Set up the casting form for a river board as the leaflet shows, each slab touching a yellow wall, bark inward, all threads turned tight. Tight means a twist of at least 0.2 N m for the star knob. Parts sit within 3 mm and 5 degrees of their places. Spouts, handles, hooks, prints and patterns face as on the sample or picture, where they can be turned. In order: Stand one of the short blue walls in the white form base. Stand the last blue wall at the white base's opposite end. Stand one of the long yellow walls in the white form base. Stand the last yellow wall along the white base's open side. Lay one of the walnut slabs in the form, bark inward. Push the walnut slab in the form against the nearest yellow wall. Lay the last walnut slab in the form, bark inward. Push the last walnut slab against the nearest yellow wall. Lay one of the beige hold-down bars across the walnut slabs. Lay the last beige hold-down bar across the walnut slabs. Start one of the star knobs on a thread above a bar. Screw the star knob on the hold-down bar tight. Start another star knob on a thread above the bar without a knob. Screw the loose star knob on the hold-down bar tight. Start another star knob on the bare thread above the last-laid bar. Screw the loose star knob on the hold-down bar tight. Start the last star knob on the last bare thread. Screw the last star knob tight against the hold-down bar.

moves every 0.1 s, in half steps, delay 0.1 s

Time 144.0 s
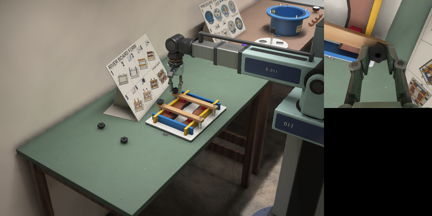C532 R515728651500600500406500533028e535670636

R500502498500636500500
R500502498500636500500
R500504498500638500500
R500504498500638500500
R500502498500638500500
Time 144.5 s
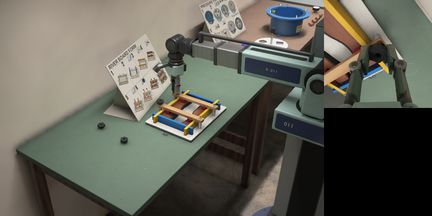C532 R515728651500600500474500597028e535670636

R500502498500630500500
R500502498500594500500
R500502498500552500500
hold
hold
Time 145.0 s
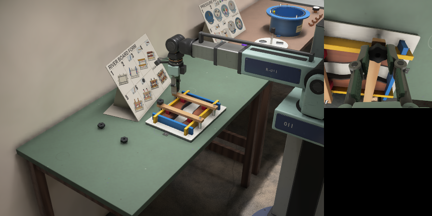C532 R515728650500600500542500591028e535670635

hold
hold
R500502498500500500515
hold
hold
R500502500
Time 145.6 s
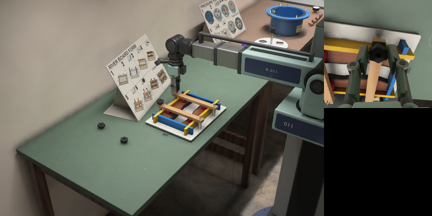C532 R515728650500600500543500590041e535670635

hold
hold
R500500500500476500500
R500500500500434500500
R500500500500394500500
R500500500500372500500
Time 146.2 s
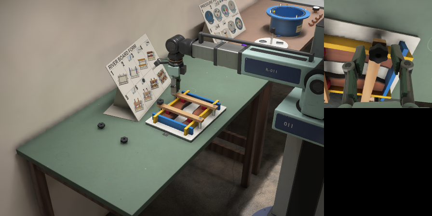C532 R515728650500600500531500595043e535670635

R500500500498362500500
R500500500498360500500
R500500500500360500500
R500500500500360500500
R500498500500360500500
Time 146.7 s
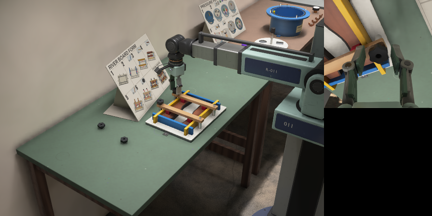C532 R515728650500600499440500580043e535670636

R500498500500360500500
R500500500500360500500
R500500500500360500500
R500500500500360500500
R500500500500360500500
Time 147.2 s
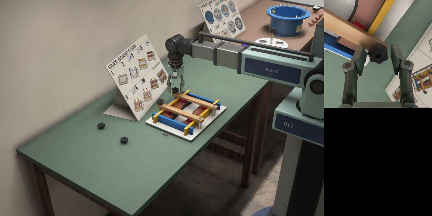C532 R515728650500600500400500493043e535670636

R500500500500360500500
R500500500500358500500
R500500500500358500500
R500500500500360500500
R500500500500360500500
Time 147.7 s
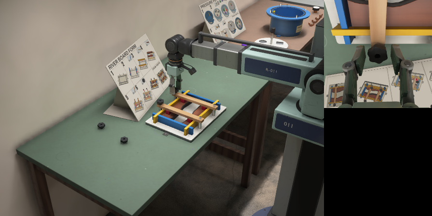C532 R515728650500600500453500412043e534670635

R500500500500360500500
R500500500500360500500
R500498500500360500500
R500498500500360500500
R500500500500360500500
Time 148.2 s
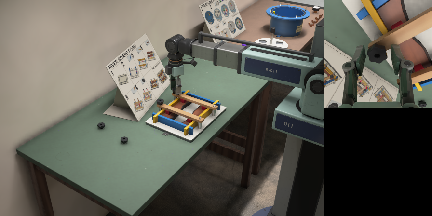C532 R515728650500600500549500413043e535670635

R500500500500360500500
R498500500500360500500
R500500500500382500500
R500500500500426500500
hold
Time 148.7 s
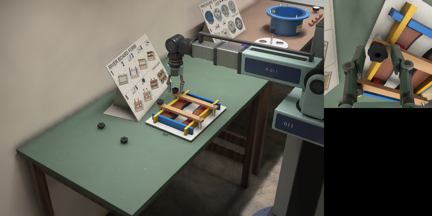C532 R515728650500600500600500493043e535670635

R500500500500490500500
R500500500500498500460
R500500500500500500460
R500500500500500500460
R500500500500500500468
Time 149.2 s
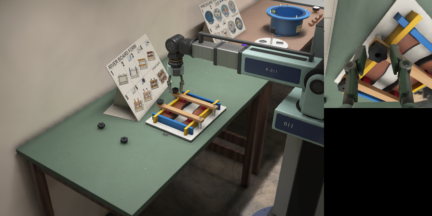C532 R515728650500600500600500508032e535670635

hold
hold
R500500500500524500500
R500500500500566500500
R500500500500608500500
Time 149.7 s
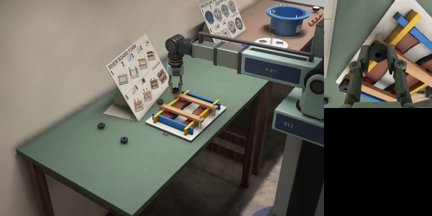C532 R515728650500600500600500501028e535670635

R500500500500630500500
R500500500500638500500
R500500500500640500500
R500500500500640500500
R500500500500640500500
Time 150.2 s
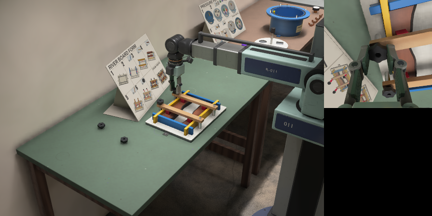C532 R515728650500600500561500421028e534670635

R502500500500640500500
R502500500500642500500
R502500500500642500500
R502500500500642500500
R502500500500640500500
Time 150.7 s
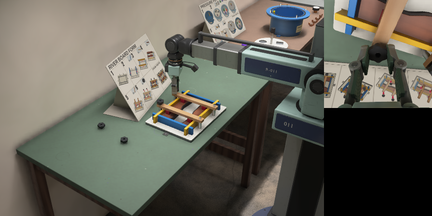C532 R515728651500600500466500406028e534670636

R502500498500640500500
R502500498500640500500
R502500498500640500500
R502500498500640500500
R500500498500642500500
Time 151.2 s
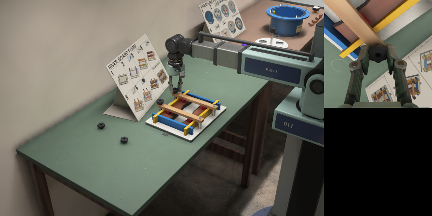C532 R515728651500600500402500478028e535670636

R500500498500642500500
R500500498500642500500
R500500498500640500500
R500500498500640500500
R500500498500640500500
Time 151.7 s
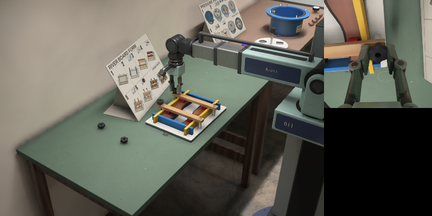C532 R515728651500600500430500571028e535670636

R498500498500640500500
R498500498500640500500
R498500498500640500500
R498500498500618500500
R498500500500574500500
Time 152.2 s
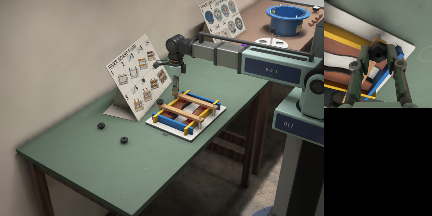C532 R515728650500600500522500598028e535670635

hold
hold
hold
hold
R498500500500500500515
hold
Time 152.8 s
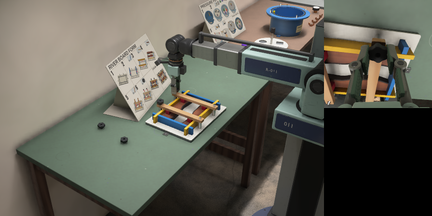C532 R515728650500600500544500590028e535670635

hold
hold
hold
hold
R500500500500492500500
R500500500500456500500
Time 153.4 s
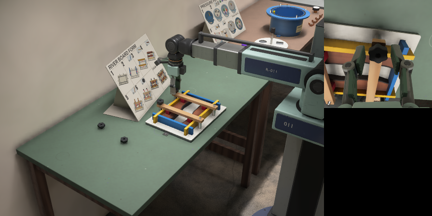C532 R515728651500600500544500590043e535670635

R500500500500412500500
R500500500500380500500
R500500500500366500500
R500500500500362500500
R500500500500360500500
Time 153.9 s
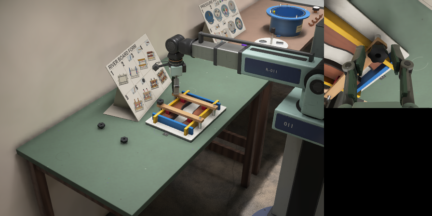C532 R515728651500600500477500597043e535670635

R500500500500360500500
R500500500500360500500
R500500500500360500500
R500500500500358500500
R500500500500358498500
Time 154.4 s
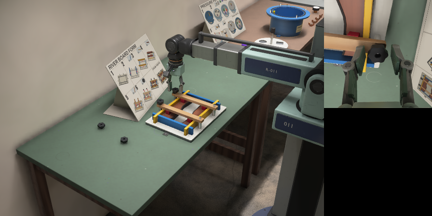C532 R515728651500600500406500533043e535670636

R500500500500360500500
R500500500500360500500
R500500500500360500500
R500500500500360500500
R500500500500360500500
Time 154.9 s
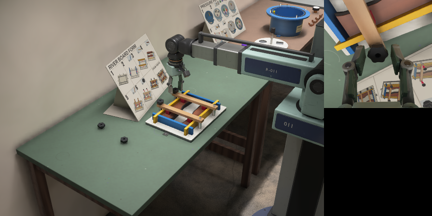C532 R515728651500600500422500438043e535670636

R500500500500360500500
R500500500500360500500
R500500500500360500500
R500500500500358500500
R500500500500358500500
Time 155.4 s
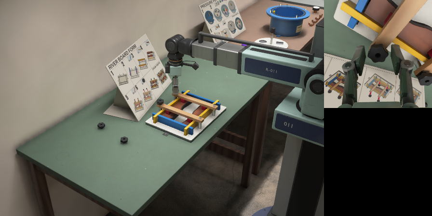C532 R515728651500600500510500401043e535670636

R500500500500360500500
R500500500500360500500
R500500500500360500500
R500500500500360500500
R500500500500366500500
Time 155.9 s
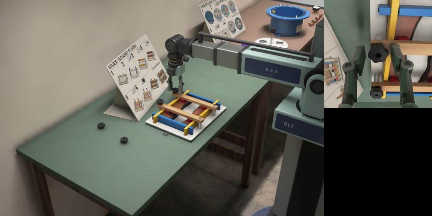C532 R515728651500600500590500456043e534670636

R500500500500404500500
hold
hold
R500500500500494502460
R500500500500498502460
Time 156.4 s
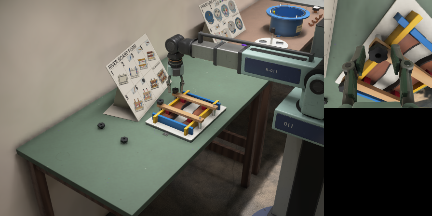C532 R515728651500600500600500507043e534670636

R500500500500500500460
R500500500500500500470
R500500500500508500500
R500500500500546500500
R500500500500588500500
